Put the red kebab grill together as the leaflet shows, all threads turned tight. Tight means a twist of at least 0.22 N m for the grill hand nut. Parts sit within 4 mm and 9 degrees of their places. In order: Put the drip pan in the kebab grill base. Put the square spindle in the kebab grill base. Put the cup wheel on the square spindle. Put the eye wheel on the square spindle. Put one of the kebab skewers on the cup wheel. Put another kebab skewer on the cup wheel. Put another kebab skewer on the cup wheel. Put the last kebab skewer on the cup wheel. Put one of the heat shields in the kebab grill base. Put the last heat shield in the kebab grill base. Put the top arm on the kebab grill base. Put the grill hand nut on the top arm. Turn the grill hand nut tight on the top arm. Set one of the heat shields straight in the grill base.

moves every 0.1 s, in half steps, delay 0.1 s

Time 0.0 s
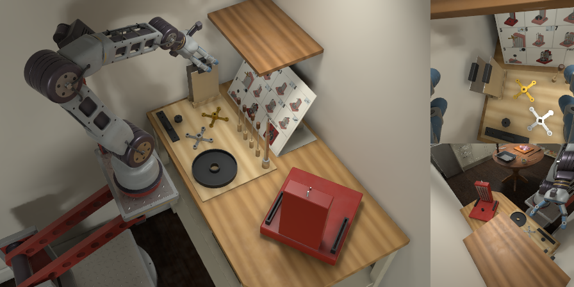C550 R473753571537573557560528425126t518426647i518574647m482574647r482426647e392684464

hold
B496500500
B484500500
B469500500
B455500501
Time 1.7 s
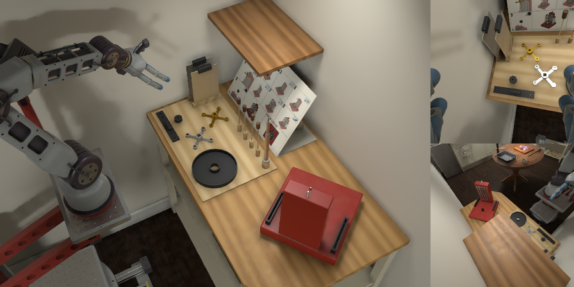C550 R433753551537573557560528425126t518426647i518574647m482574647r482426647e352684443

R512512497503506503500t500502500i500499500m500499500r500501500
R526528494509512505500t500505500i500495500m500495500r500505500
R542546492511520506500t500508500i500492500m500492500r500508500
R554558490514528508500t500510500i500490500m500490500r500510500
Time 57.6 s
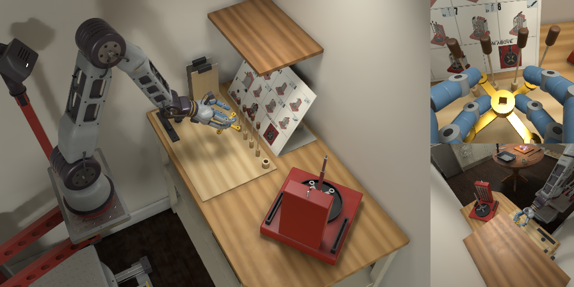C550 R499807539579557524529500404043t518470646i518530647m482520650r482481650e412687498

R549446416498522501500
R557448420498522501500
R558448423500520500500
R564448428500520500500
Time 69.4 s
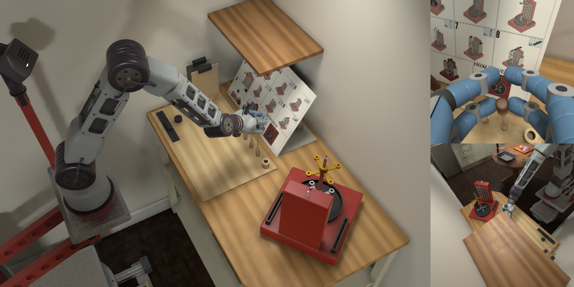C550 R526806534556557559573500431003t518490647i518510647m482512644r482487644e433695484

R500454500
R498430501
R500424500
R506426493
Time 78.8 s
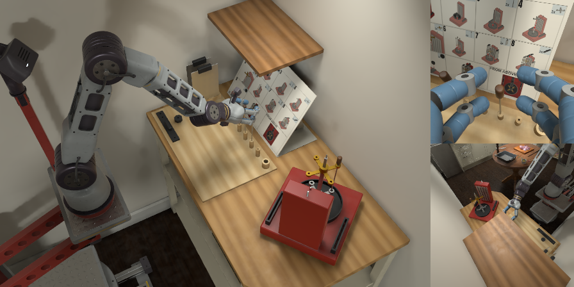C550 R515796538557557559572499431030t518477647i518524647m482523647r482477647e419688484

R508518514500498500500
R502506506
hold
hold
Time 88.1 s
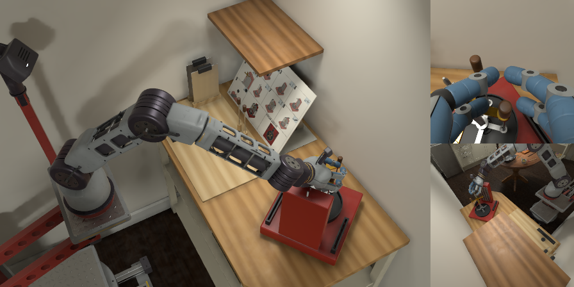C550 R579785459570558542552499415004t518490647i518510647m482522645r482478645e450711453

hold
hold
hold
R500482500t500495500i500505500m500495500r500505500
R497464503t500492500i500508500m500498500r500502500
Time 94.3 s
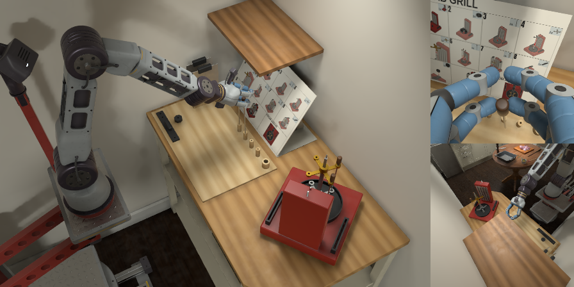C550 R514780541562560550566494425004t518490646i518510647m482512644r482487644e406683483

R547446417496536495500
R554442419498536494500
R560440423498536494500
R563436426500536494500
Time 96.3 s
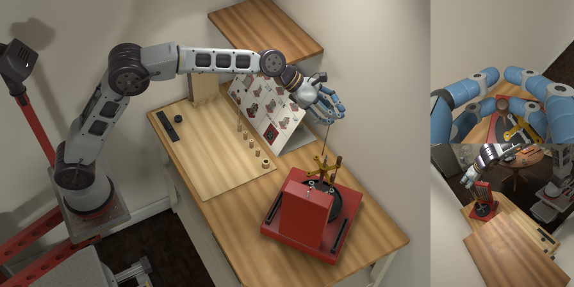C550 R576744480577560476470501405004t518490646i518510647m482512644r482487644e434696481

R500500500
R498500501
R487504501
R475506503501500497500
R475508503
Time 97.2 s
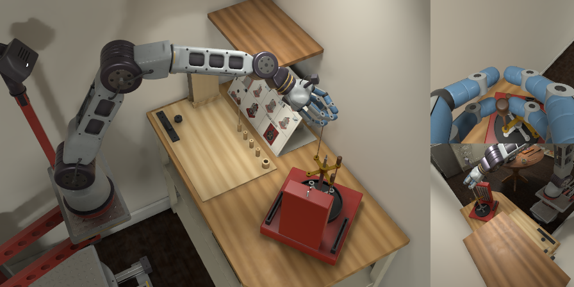C550 R571746481578558476470502405004t518490646i518510647m482512644r482487644e430693481

R500510500
R500508500
hold
hold
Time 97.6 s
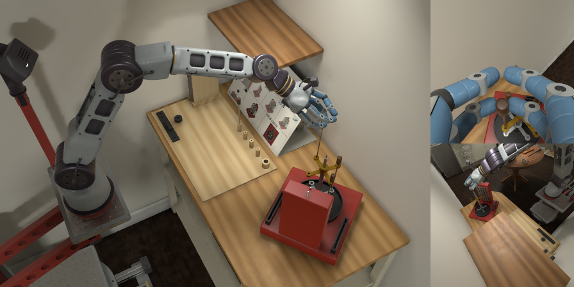C550 R571748481578558476470502405004t518490646i518510647m482512644r482487644e430693481

hold
R500518500
R500540500
R502568499
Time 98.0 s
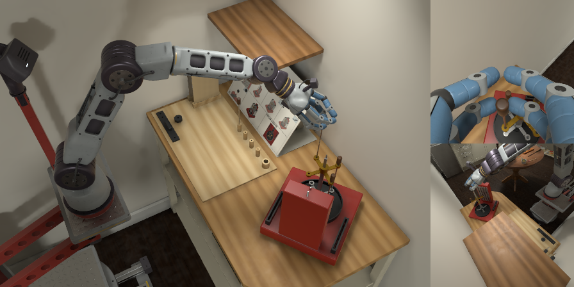C550 R571750481578558476470502405004t518490646i518510647m482512644r482487644e430693481

R502582499
R503592501
R501590502
R501584502
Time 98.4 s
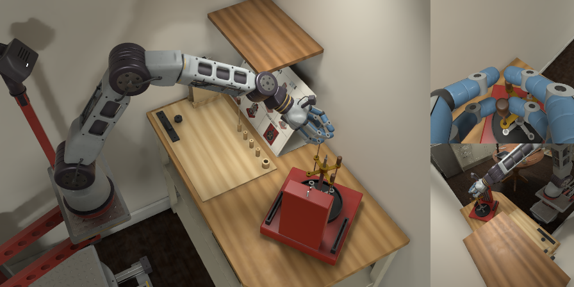C550 R571768481578558476470502405004t518490646i518510647m482512644r482487644e434696481

R500572500
R500552500
R500538500
R500528500
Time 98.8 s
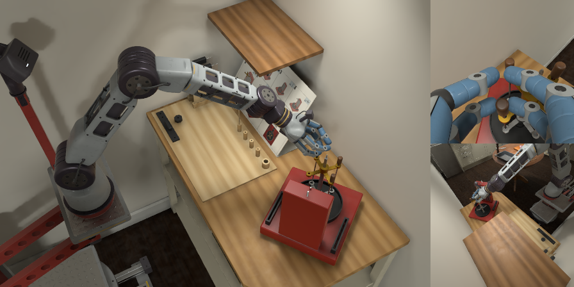C550 R571781481578558476470502405004t518490646i518510647m482512644r482487644e439699482

R500526500
R498516501
hold
hold
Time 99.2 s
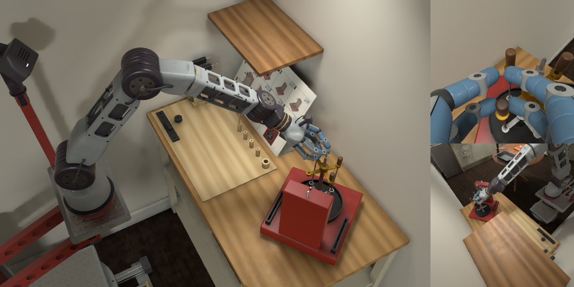C550 R571785481578558476470502405004t518490646i518510647m482512644r482487644e441701483

hold
hold
hold
Rm500509499r500491499
Rm500508498r500492498
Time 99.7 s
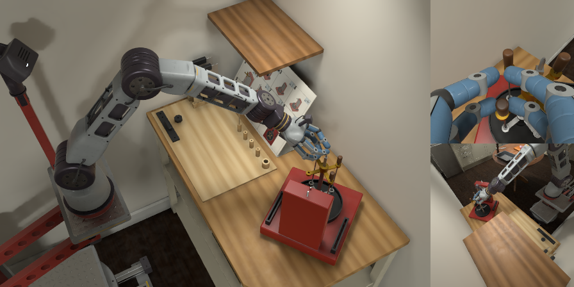C550 R571785481578558476470502405004t518490646i518510647m482512644r482487644e441701482

Rm500508498r500492498
Rm500507501r500493501
Rm500502503r500498503
Rm500498503r500502503
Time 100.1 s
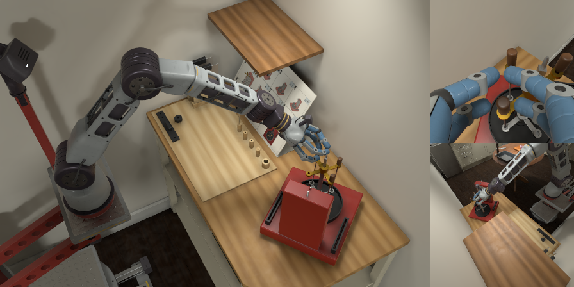C550 R571785481578558476470502405004t518490646i518510647m482522643r482478643e441701482

Rm500497503r500503503
Rm500498502
hold
hold
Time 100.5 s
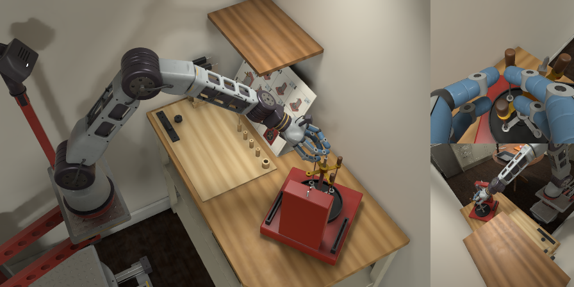C550 R571785481578558476470502405004t518490646i518510647m482520646r482480646e441701482

hold
R500482500t500493500i500507499m500497500r500503500
R501466502t500490500i500511499m500501500r500499500
R494460507502498499500t500488500i500513500m500504500r500496500
R488472513m500505500
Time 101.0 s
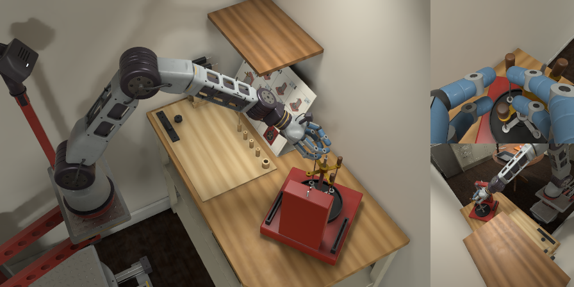C550 R571782481578558476470502405014t518484646i518515646m482519647r482481647e440700482

R476480527500494500500
R463494542498492501500
R447502557500488500500
R436512572500484500500
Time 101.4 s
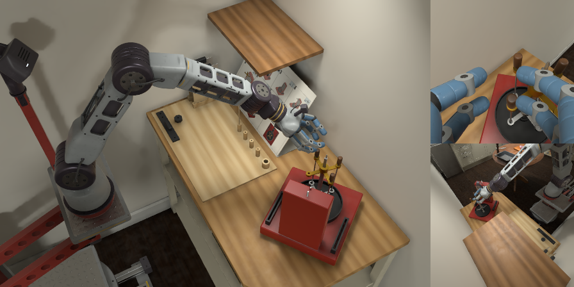C550 R565777488579558480474502403031t518477646i518523647m482523647r482477647e432695484

R432516578500484500500
R431518581500484500500
R430520579500482500500
R428518580498482501500
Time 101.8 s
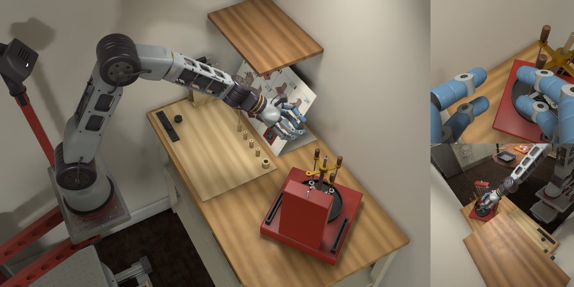C550 R551780505581557490486502401031t518477646i518523647m482523647r482477647e424690488

R430518579499484503500
R432518578501484502500
R431518576500482500500
R429518577500482500500
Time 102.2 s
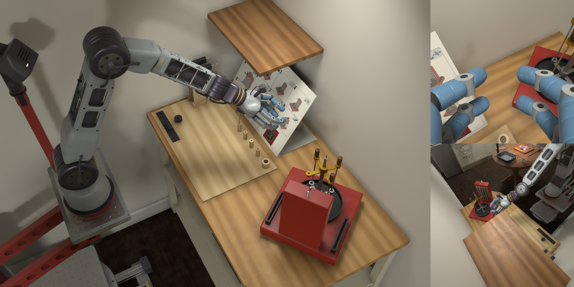C550 R536784521582558499498501400031t518477646i518523647m482523647r482477647e417688492

R430518579500484500500
R432518578500484500500
R432518578500482500500
R432518578500482500500
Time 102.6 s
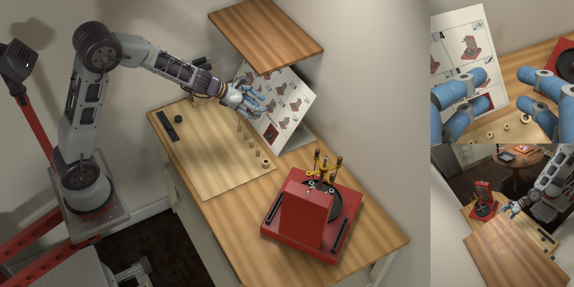C550 R523787536582557508509501400031t518477646i518523647m482523647r482477647e412687495

R431518581498482501500
R432518578498484501500
R440518573501484502500
R452520564501486502500
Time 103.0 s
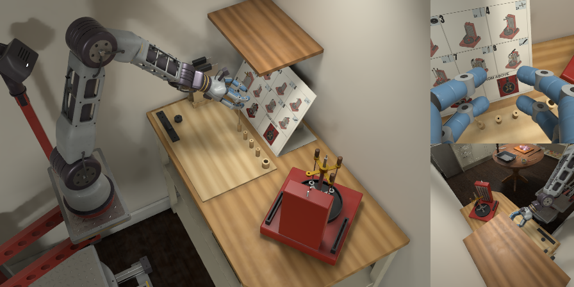C550 R508791553580557517521500402031t518477646i518523647m482523647r482477647e408686500

R472522550500490500500
R490524536500494500500
R507524523500496500500
R514522514
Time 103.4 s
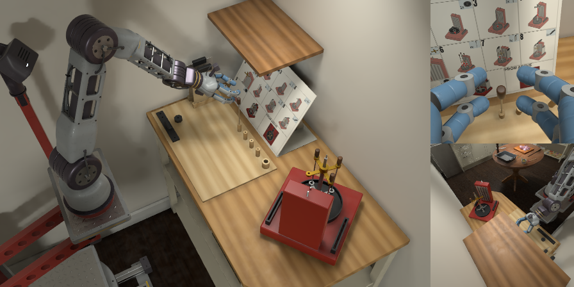C550 R502796564579557523528500404031t518477646i518523647m482523647r482477647e409689506

R511516506
hold
hold
hold
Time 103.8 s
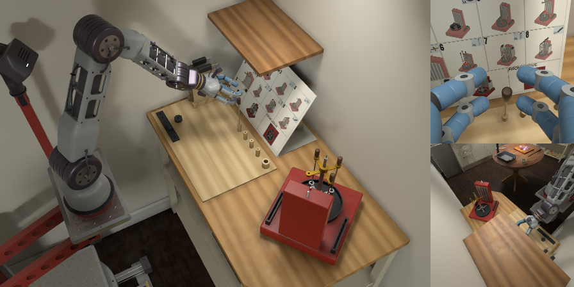C550 R503799566578557524529500404031t518477646i518523647m482523647r482477647e411690508

R513514499
R525528499
R532534500
R527528502
R516518502
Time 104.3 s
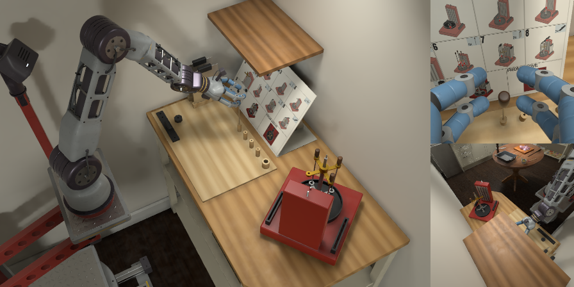C550 R508803566578557524529500404031t518477646i518523647m482523647r482477647e415693510

hold
hold
hold
Rt500508500i500491500m500491500r500509500
Rt500514500i500490500m500484495r500516495
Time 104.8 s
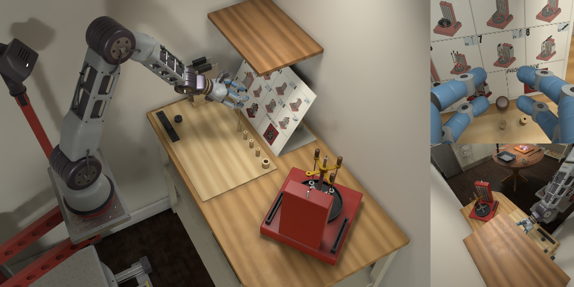C550 R510806566578557524529500404030t518477646i518523647m482523647r482477647e418694511

Ri500490500m500484495r500516495
Ri500492500m500484494r500516494
Rm500484493r500516493
Rm500484492r500516492
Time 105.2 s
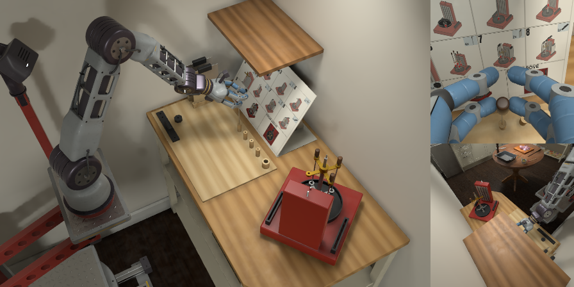C550 R510806566578557524529500404007t518490646i518513647m482513644r482487644e418694511

hold
hold
hold
R501478502
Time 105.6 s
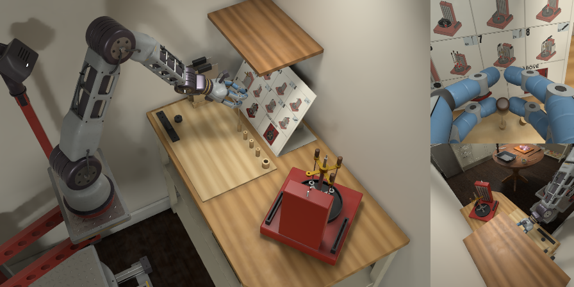C550 R510806566578557524529500404003t518490646i518510647m482513644r482488644e418694511

R501454502
R500430500
R499424498
R501428491
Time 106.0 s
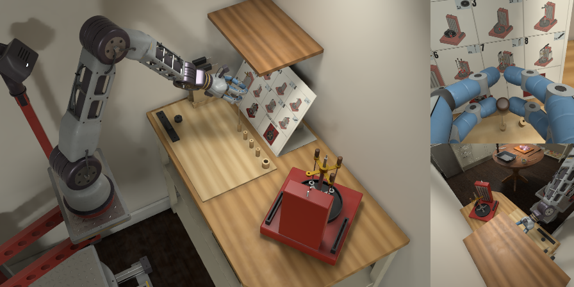C550 R510795566579557524529500404003t518490646i518510647m482513644r482488644e411689505

R501442480500502500500
R502452456501508502500
R503454432500512500500
R506458412500514500500
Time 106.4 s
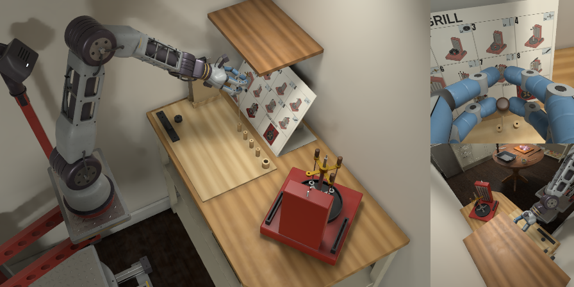C550 R510783559579558521526500403003t518490646i518510647m482513644r482488644e405685497

R507460403498514501500
R505462399499516503500
R506462401499516503500
R510462399498518501500
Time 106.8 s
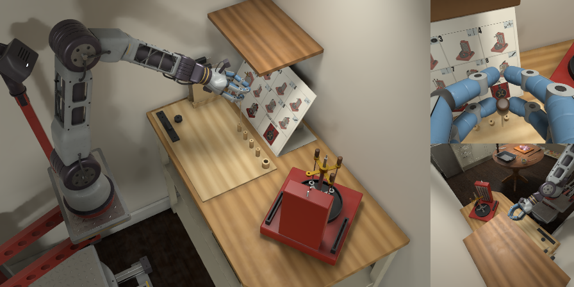C550 R511776542580558514517500401003t518490646i518510647m482513644r482488644e399681489

R517462401498518501500
R526462402498518501500
R534460405498516501500
R541460409498518501500
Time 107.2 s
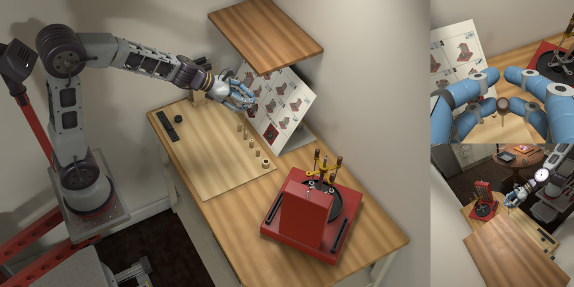C550 R516767518581559502503499400003t518490646i518510647m482513644r482488644e393679480

R547460411500518500500
R554462414501518502500
R560462416498518501500
R566464422498516501500
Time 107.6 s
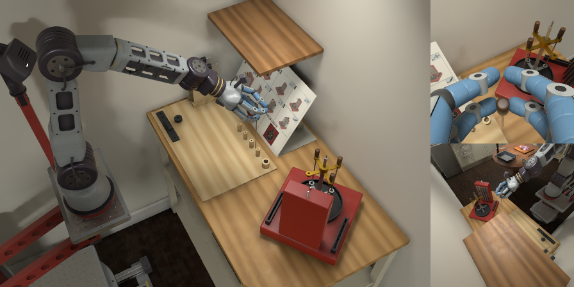C550 R526759499580560493491500400003t518490646i518510647m482513644r482488644e396679478

R571464425498516501500
R575464428498516501500
R577466429498518501500
R578466431498516501500
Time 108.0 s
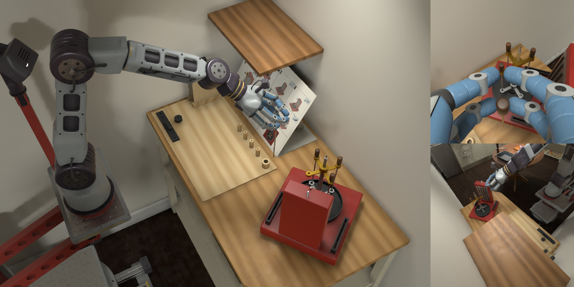C550 R541751483578561483480498402003t518490646i518510647m482513644r482488644e406682477

R579466433498516501500
R577466433497516499500
R574470437497516499500
R559478447500512500500
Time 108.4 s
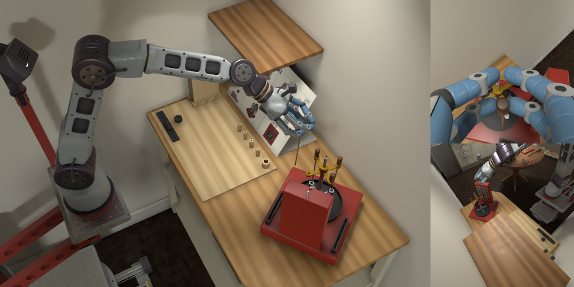C550 R558745469574561473469497405003t518490646i518510647m482513644r482488644e420687476

R543488462500508500500
R525502477499506498500
R513510490
R505508496
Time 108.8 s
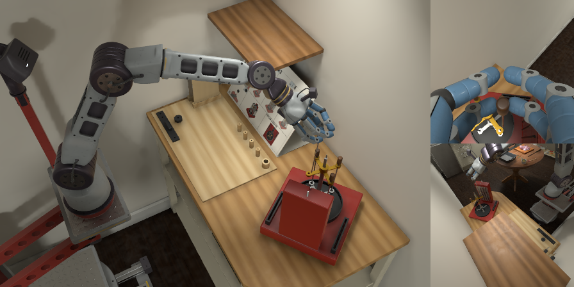C550 R566744462573561469463497407003t518490646i518510647m482513644r482488644e426691475

hold
hold
hold
R491502510
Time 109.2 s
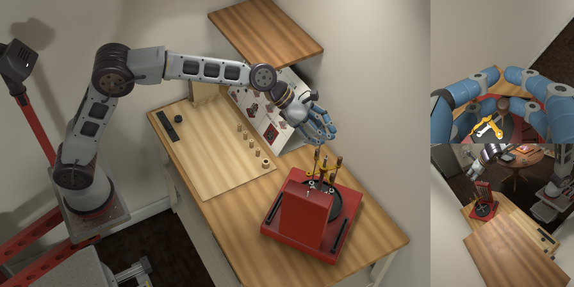C550 R566744462573561469463497407003t518490646i518510647m482513644r482488644e427691475

R486506518
R486506518502500499500
R491508510
R495510504
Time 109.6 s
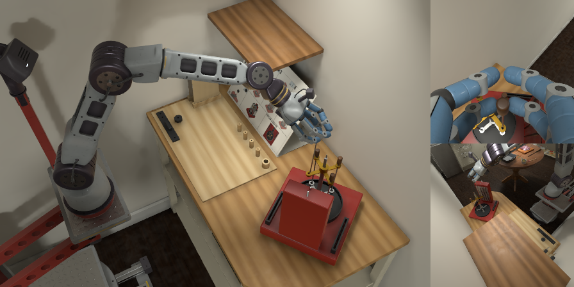C550 R564745465573561470463498407003t518490646i518510647m482513644r482488644e425690476

R499512503
R500512500
R500510500
hold
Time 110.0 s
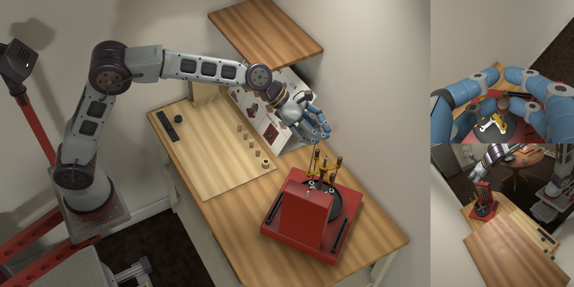C550 R563747465573561470463498407003t518490646i518510647m482513644r482488644e425690476

R500504500
hold
hold
R500518500
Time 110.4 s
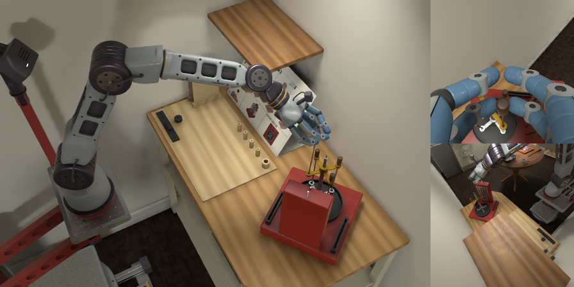C550 R563748465573561470463498407003t518490646i518510647m482513644r482488644e425690476

R500540500
R502566499
R500580500
R500592500
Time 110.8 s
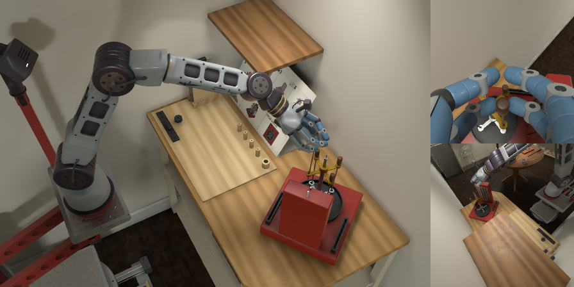C550 R564760465573561470463498407003t518490646i518510647m482513644r482488644e428691476

R498592501
R501584502
R499570503
R500552500
